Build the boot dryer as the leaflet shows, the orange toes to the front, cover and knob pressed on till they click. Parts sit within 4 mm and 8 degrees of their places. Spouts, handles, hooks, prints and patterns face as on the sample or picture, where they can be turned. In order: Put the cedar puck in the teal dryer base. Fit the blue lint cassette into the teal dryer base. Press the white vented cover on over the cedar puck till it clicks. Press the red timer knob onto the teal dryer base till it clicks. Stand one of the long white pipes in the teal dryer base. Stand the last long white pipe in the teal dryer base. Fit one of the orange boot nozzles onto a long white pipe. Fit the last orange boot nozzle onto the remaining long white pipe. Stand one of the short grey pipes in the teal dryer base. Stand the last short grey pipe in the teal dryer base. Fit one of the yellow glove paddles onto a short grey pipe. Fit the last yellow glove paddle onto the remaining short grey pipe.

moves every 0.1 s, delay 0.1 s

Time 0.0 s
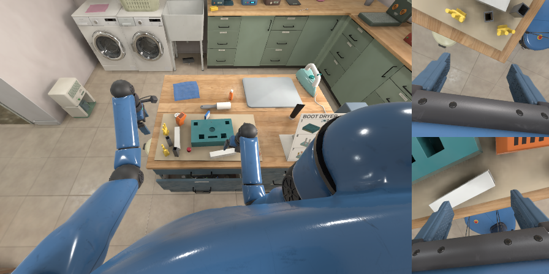C558 R535699351490599513598512487094e542656264 L422660365504600507526505403094e432630287

hold
R500496500502501500500
R500491500506502500500
R499486500510504500500
R498482500514506501500 L500499499
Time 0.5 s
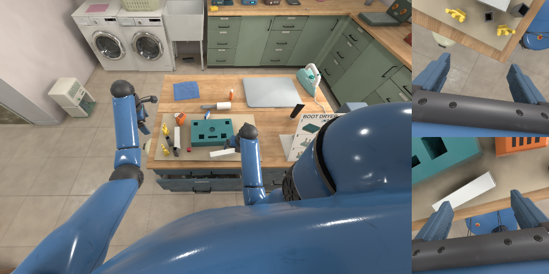C558 R535697351491598520598513485094e542655262 L422660365504600507526505403094e431629287

R498480500516507501500
R498480500517507500500
R497483499514506499500
R497487498510504499500
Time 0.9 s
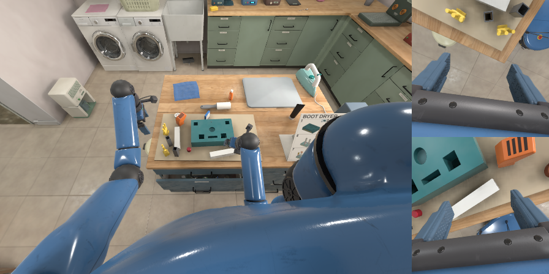C558 R534688351493590543596517479094e543654250 L422660365504600507526505403094e431629288

R498492498506502500500
hold
hold
hold
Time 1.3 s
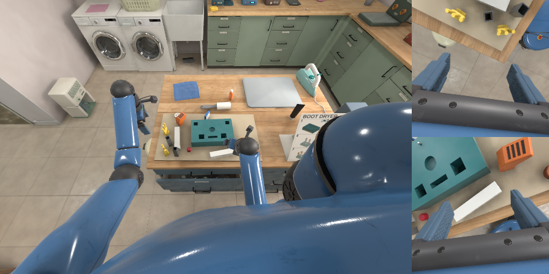C558 R533685350495587550596519477094e544653244 L422660365504600507526505403094e431630287

B500501497
B500503489
B501506477
B502509465
B502511456
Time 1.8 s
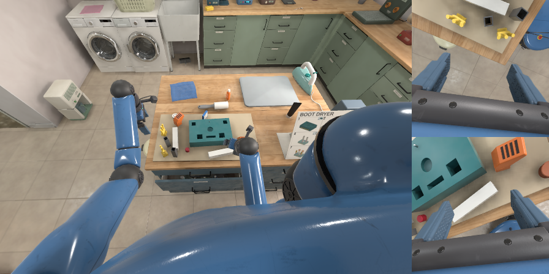C558 R533685350495587550596519477094e544653244 L422660365504600507526505403094e431630287

B502513447
B503515439
B504517433
B504518428
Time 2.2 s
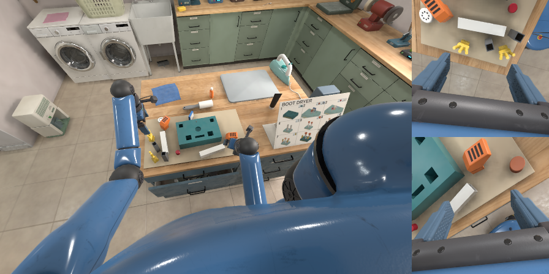C558 R533685350495587550596519477094e544653244 L422660365504600507526505403094e431630287

B504519425
B504519424
B504519425
B504518427
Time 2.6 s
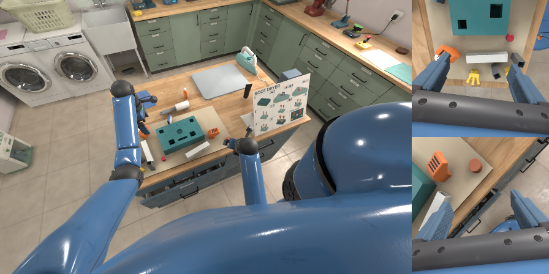C558 R533685350495587550596519478094e544653244 L422660365504600507526505403094e432629288

B504517430
B503516436
B503514444
B502512452
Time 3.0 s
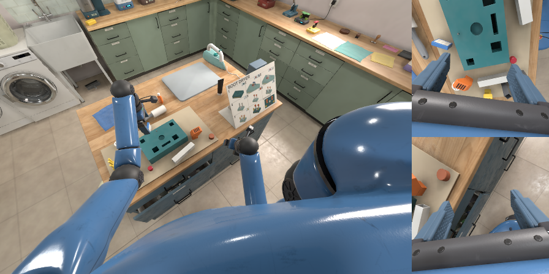C558 R533685350495587550596519478094e544653244 L422660365504600507526505403094e432629287

R500499500 B502510461
B501507472
B501504483
hold
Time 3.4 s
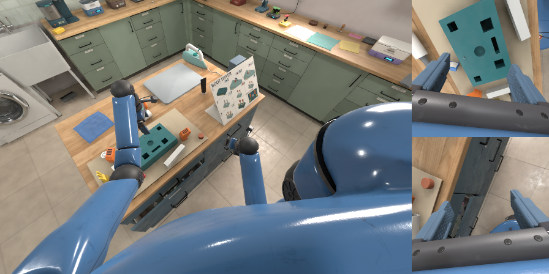C558 R533685350495587550596519478094e544653244 L422660365504600507526505403094e432629288

hold
hold
hold
hold
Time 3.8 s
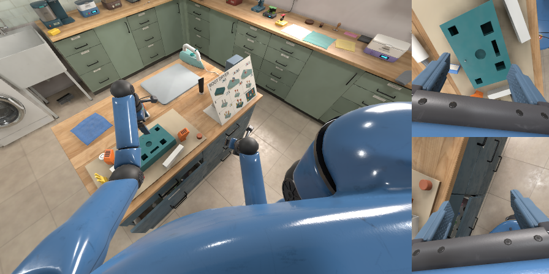C558 R533685350495587550596519477094e544653244 L422660365504600507526505403094e431630287

R500502500 L500502500
R500507500e500508500 L500507500e500508500
R500514500e500516500 L500515500e500516500
R500521500e500520499 L500521500e500521500
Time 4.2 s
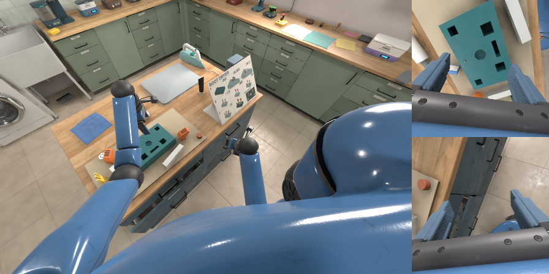C558 R533685350495587550596519477094e544652244 L422660365504600507526505403094e432628288

R500526500e500520498 L500525500e500522499
R500525500e500520499 L500524500e500522499
R500520500e500520500 L500521500e500520500
R500517500e500520500 L500518499e500520500
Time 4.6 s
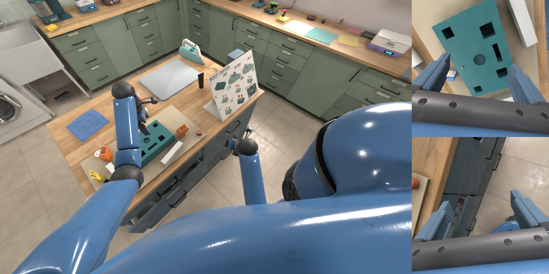C558 R533687350495587550596519477094e544652243 L422662365504600507526505403094e432629287

R500519500e500520500 L500519499e500520500
R500519500e500520500 L500519500e500520500
R500519500e500520500 L500519500e500520500
R500520500e500520500 L500520500e500520500
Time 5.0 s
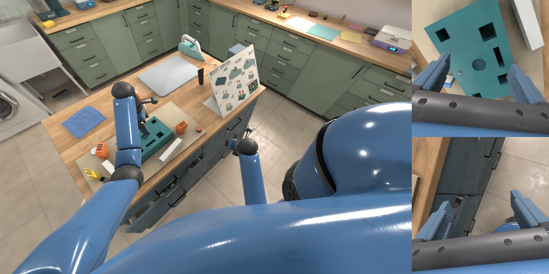C558 R533687350495587550596519477094e544652244 L422662365504600507526506403094e432629287

R500518500e500520500 L500518500e500520500
R500513499e500520501 L500513500e500518502
Re500513501 L500506500e500511502
R500501500
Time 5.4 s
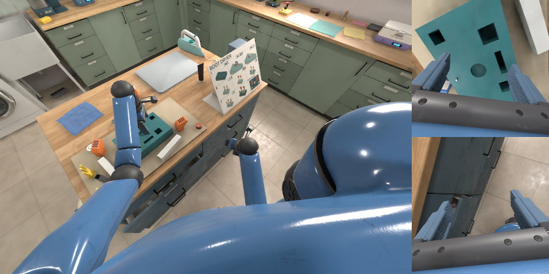C558 R533685350495587550596519477094e544652244 L422660365504600507526505403094e432629287

hold
L500500499
hold
R500500500500500500462 L500500500
R497494502 L502498503504502497500
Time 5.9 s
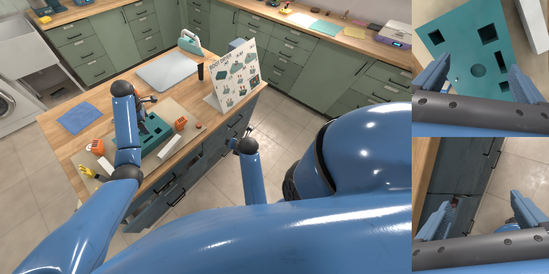C558 R533685350495587550596519477094e544653244 L422660365504600507526505403094e431629288

R492486505500499499500 L504496507510504493500
R481482512500496498500 L503497510518506489500
R470481519500493496500 L501498513525508486500
R463484524500492495500 L495493511530507486500
